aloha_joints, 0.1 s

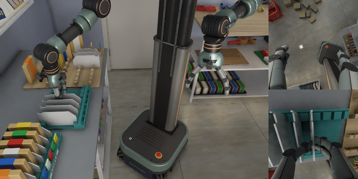R joints 20 1 56 -3 -81 142, 484 -259 94, -9 -7 -99, -78 -61 11, 0, tips 0 -8 145, 12 8 146, -12 8 146. L joints -49 17 136 0 -79 116, 204 309 221, 16 16 -98, 21 -97 -12, 126, tips 0 75 145, 12 -74 147, -12 -74 147. Torso joints 935. Base. Camera 881 442 741, -62 -44 -65, -58 82 0
[-0.853, 0.305, 2.379, 0.007, -1.386, 2.019, 1.00, 0.000, 0.075, 0.145, 0.012, -0.074, 0.147, -0.012, -0.074, 0.147, 0.343, 0.012, 0.985, -0.055, -1.419, 2.485, 0.00, 0.000, -0.008, 0.145, 0.012, 0.008, 0.146, -0.012, 0.008, 0.146, 0.935, 0.000, 0.000, 0.000]

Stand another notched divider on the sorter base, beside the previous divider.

[-0.852, 0.303, 2.379, 0.007, -1.388, 2.017, 1.00, 0.000, 0.075, 0.145, 0.012, -0.074, 0.147, -0.012, -0.074, 0.147, 0.347, 0.012, 0.976, -0.055, -1.414, 2.485, 0.00, 0.000, -0.009, 0.145, 0.012, 0.009, 0.146, -0.012, 0.009, 0.146, 0.935, 0.000, 0.000, 0.000]
